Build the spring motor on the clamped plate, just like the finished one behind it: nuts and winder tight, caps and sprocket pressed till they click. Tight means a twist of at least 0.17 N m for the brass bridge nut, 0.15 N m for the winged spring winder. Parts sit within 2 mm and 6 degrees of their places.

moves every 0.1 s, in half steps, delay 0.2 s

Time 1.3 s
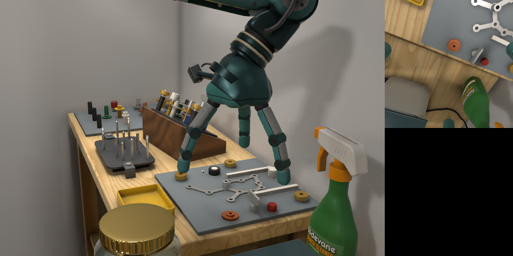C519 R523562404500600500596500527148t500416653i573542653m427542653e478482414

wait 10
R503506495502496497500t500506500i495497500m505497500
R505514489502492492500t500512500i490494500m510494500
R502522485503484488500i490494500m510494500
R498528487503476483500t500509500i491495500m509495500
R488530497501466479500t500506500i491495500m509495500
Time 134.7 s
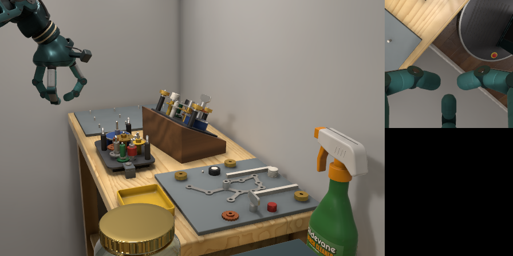C519 R426567499500600500418500443023t500480636i517510636m483510636e401508424

B499500415
R500500500 B499500414
B500500414
B500500416
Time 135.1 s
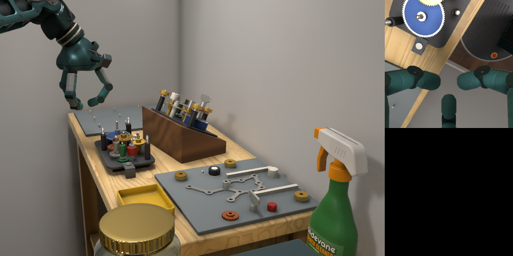C519 R443568488500600500407500465023t500480636i517510636m483510636e400508422

B500500420
B500500423
B500500429
B500500434
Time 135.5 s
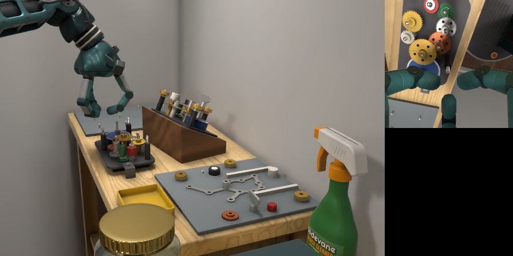C519 R457568474500600500401500488023t500480636i517510636m483510636e399508419

B499500442
B500500449
B500500458
B500500467
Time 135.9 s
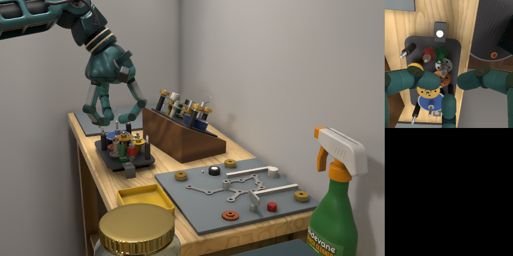C519 R465568460500600500400500507023t500480636i517510636m483510636e398508417

R501500503 B499500477
B500500486
hold
hold
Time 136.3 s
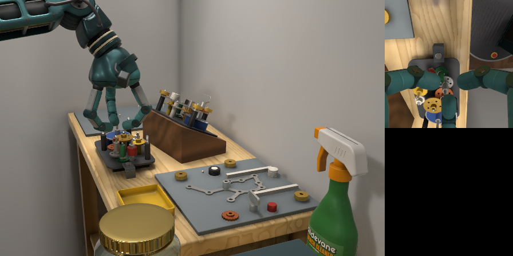C519 R468568452500600500401500517023t500480636i517510636m483510636e397509416

R500500500
hold
hold
R504500498501514498500
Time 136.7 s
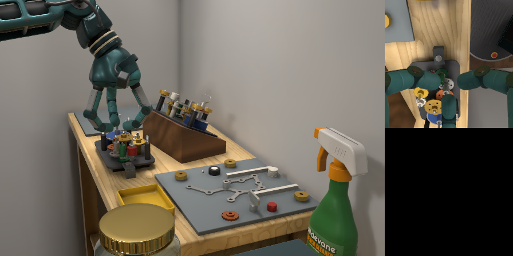C519 R468567451500600500402500518023t500480636i517510636m483510636e397509416

R509502496502530497500
R517504496503548495500
R520504494505558491500
R521504492509564489500
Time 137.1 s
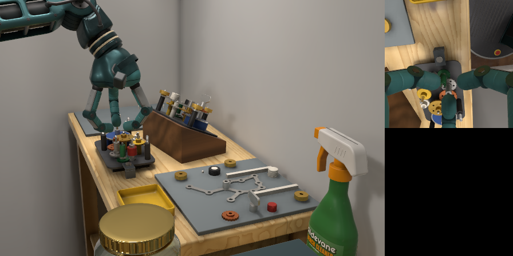C519 R469568451501600501404501528023t500480636i517510636m483510636e398509417

R521502492512566484500
R521502492512566484500
R520504494514566485500
R521504492516566486500
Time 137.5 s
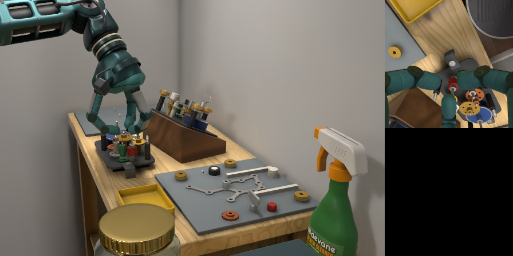C519 R473568450510599505425504566023t500480636i517510636m483510636e401509419

R523504493517564487500
R521504492520564491500
R523504493521566492500
R521504492521566492500
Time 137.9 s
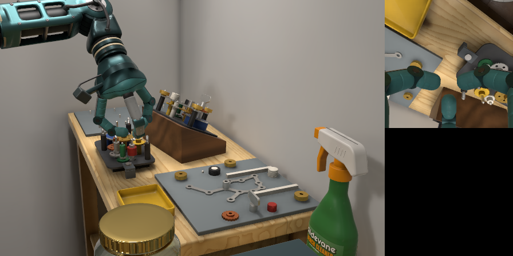C519 R478569448523597508463501593023t500480636i517510636m483510636e405510422

R523504493523564493500
R521506492524564496500
R523504493524564499500
R523504493523564500500
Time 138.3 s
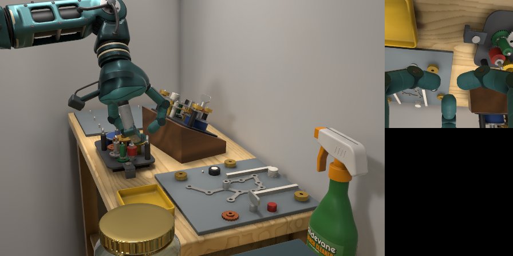C519 R483570447533594510509486599023t500480636i517510636m483510636e409510425

R523502493524564503500
R523504493525564506500
R525504494525562506500
R524504491525562506500
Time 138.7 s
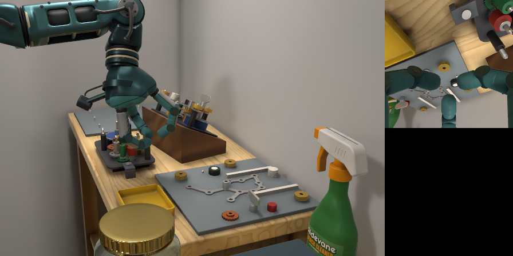C519 R488571445538592510551471581023t500480636i517510636m483510636e414510427

R524504491525564506500
R524502491525564506500
R523504493525564506500
R523504493525562506500
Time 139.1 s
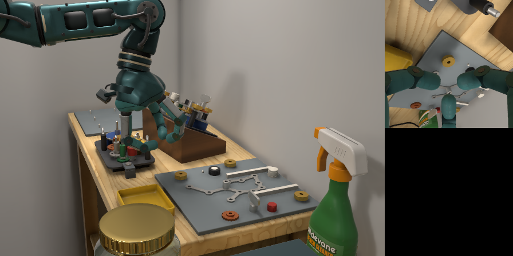C519 R493572443538592509581462544023t500480636i517510636m483510636e421509428

R523504493525564506500
R524504491525564506500
R524504491525564506500
R524502491525562506500
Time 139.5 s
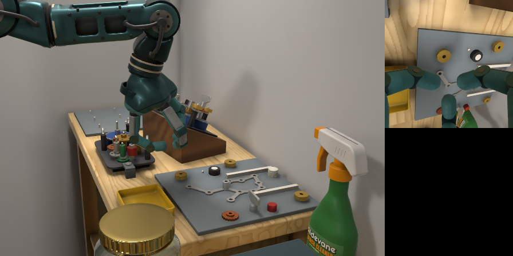C519 R497573442538592507592462496023t500480636i517510636m483510636e426508428

R523504493524564507500
R523504493523564509500
R523504493520564513500
R524502491519564514500
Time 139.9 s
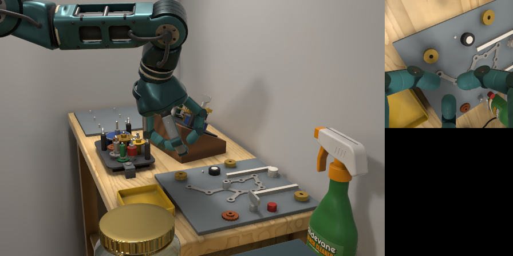C519 R502573440537593506581471449023t500480636i517510636m483510636e430507426

R524504491518564516500
R526504492517564515500
R523504493516564517500
R523502493513564517500
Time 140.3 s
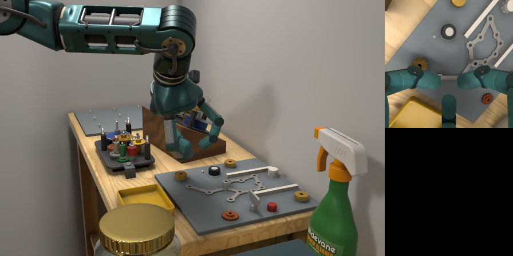C519 R507574439530595504551487415023t500480636i517510636m483510636e434506424

R523502493512564519500
R525504494509564520500
R526504492508566517500
R523504493504566517500
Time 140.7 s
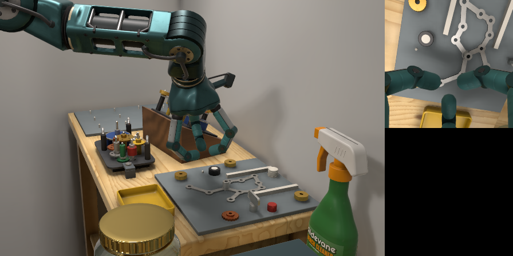C519 R512575437519598502509500400023t500480636i517510636m483510636e438505423

R523502493503566518500
R523502493502566515500
R520504494500566512500
R512502496500566507500
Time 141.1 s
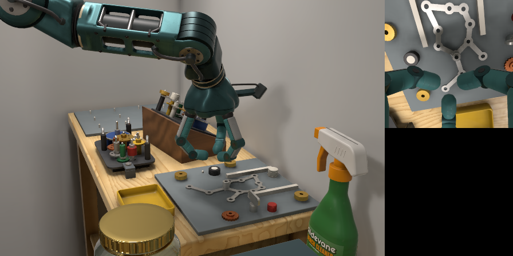C519 R517576436506600500462503408023t500480636i517510636m483510636e442503423

R507502500501560503500
R508514498500540500500
R517522496499520497500
R513518494
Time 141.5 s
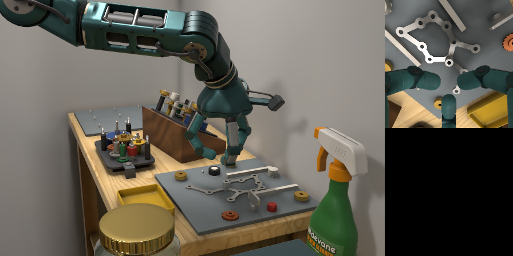C519 R520576434499600500425500434023t500480636i517510636m483510636e442503424

R507508497500502500500
hold
hold
R497516501t500502500i498499500m502499500
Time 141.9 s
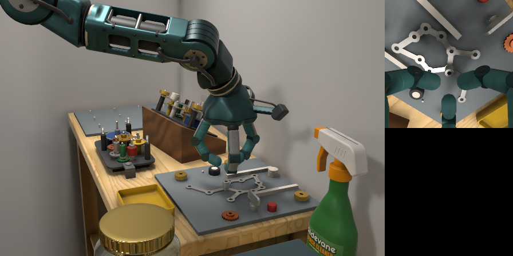C519 R522580434500600500419500441023t500480636i517510636m483510636e444502424

R498534499501498498500t500502499i497498498m503498498
R498540499t500502500i498499500m502499500
R501534498t500502499i497498498m503498498
R500522500t500501501i500500501m500500501
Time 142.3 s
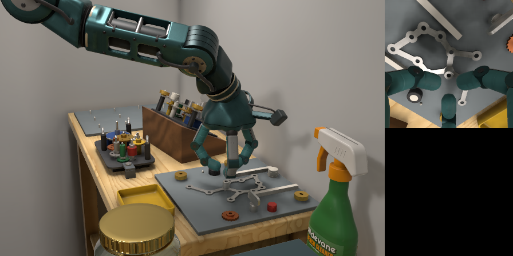C519 R521583434500600500419500441020t500481636i516509636m484509636e446502424

Rt500501500i497499499m503498499
Rt500500501i501501501m499501501
Rt500502501i499499501m501499501
Rt500504500i497498501m503498501
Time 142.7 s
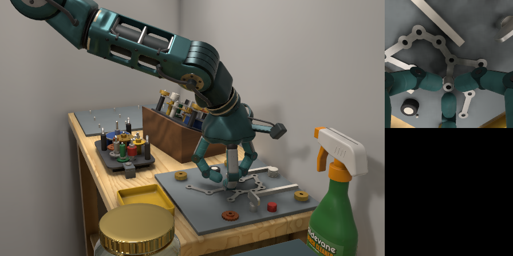C519 R522588434501600500419501441017t500483636i514508636m486508636e448501424

Rt500505500
Rt500505500i496497500m504497500
Rt500504500i496497500m504497500
Rt500499500i498499500m500500499
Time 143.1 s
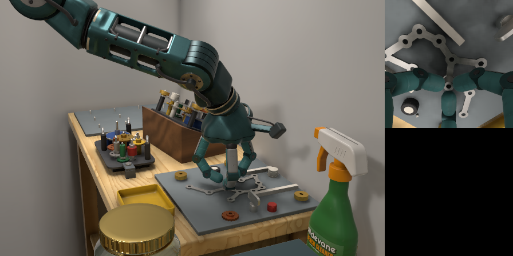C519 R522588434501600500419501441011t500486636i512507637m488507637e448501424

Rt500502498i496498497m504498497
Rt500503497i495497495m505497495
Ri495497496m505497497
Rt500504498m506497497
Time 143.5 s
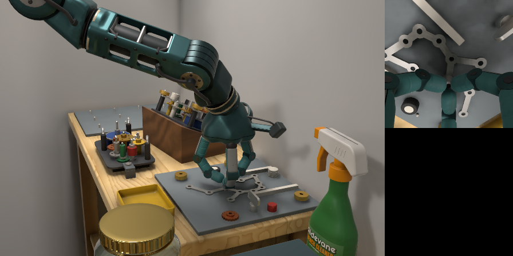C519 R522588434501600500419501441007t500488636i510506637m490506636e448501424

Ri494496495m506496496
Rt500505497i493496495m507496495
Rm508496495
R500498500t500506496i492495494m508495494
R497476501t500507496m509495494
R490452501t500506496
R472442499500496500500t500505496i493496495m507496495
R457448497500490500500t500506496m508496494
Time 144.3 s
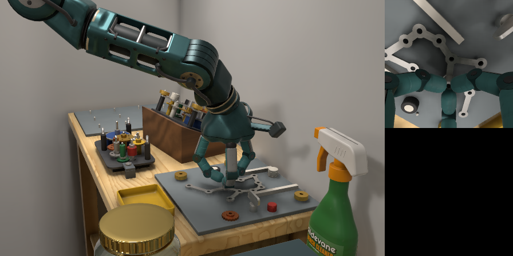C519 R521586434501600501419501441007t500488637i510506637m490506636e446501424

R464468497500478500500i492495494m509495494
R479486499500466500500t500507495i491495493m510494493
R493496500500462500500m510494492
R496498500500460500500
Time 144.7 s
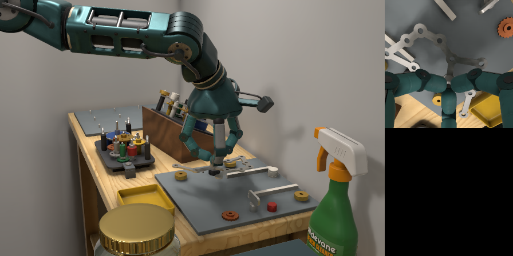C519 R515576433501600501424501435007t500488637i510506637m490506637e436506424

R493498500500460500500i490494493
R488498500501462498500
R484496499500462496500
R479496499500462493500
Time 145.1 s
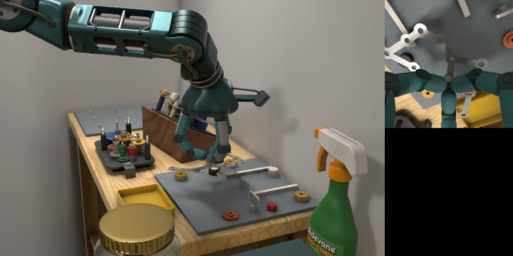C519 R513576433501600500446501416007t500488637i510506637m490506637e438505423

R477496500500462493500
R475498499500462493500
R473496498498462492500
R473496498499462490500
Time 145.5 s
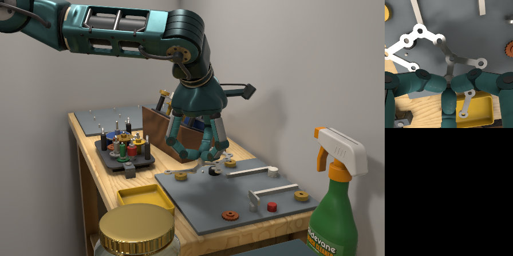C519 R509575433505600501470503405007t500488637i510506637m490506637e436505422

R473496498499464490500
R472496499499464490500
R475496499497464489500
R475496499496464488500
